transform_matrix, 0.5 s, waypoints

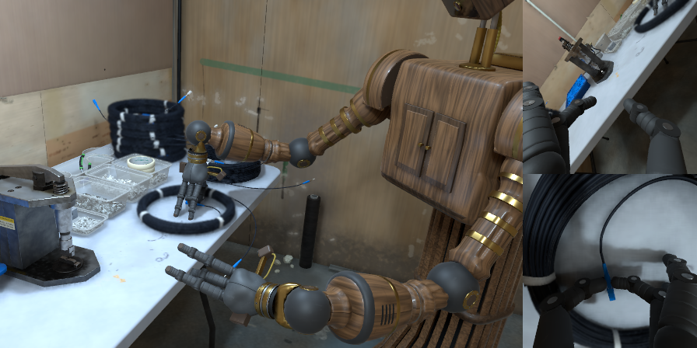R 561 -484 758, 2 3 -100, 68 73 3, 5, tips 0 -13 129, 23 81 143, 0 9 131, -23 87 141. L 717 51 857, 48 -85 -24, -62 -14 -77, 39, tips 0 30 144, 23 -101 131, 0 -28 146, -23 -100 131. Camera 964 752 1381, -42 -83 -36, -90 42 7
right matrix: -0.729 0.685 0.020 0.561 0.685 0.728 0.028 -0.484 0.004 0.034 -0.999 0.758; gripper: 0.005; thumb: 0.000 -0.013 0.129; index: 0.023 0.081 0.143; middle: 0.000 0.009 0.131; ring: -0.023 0.087 0.141
left matrix: -0.620 -0.624 0.475 0.717 -0.513 -0.135 -0.847 0.051 0.593 -0.770 -0.236 0.857; gripper: 0.039; thumb: 0.000 0.030 0.144; index: 0.023 -0.101 0.131; middle: 0.000 -0.028 0.146; ring: -0.023 -0.100 0.131

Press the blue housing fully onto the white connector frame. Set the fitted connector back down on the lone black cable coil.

right matrix: -0.652 0.758 -0.001 0.562 0.758 0.652 -0.001 -0.483 -0.001 -0.001 -1.000 0.756; gripper: 0.071; thumb: 0.000 -0.048 0.144; index: 0.023 0.104 0.128; middle: 0.000 0.046 0.147; ring: -0.023 0.106 0.126
left matrix: -0.619 -0.626 0.475 0.719 -0.513 -0.135 -0.847 0.050 0.594 -0.768 -0.238 0.855; gripper: 0.040; thumb: 0.000 0.029 0.144; index: 0.023 -0.104 0.128; middle: 0.000 -0.027 0.146; ring: -0.023 -0.103 0.128
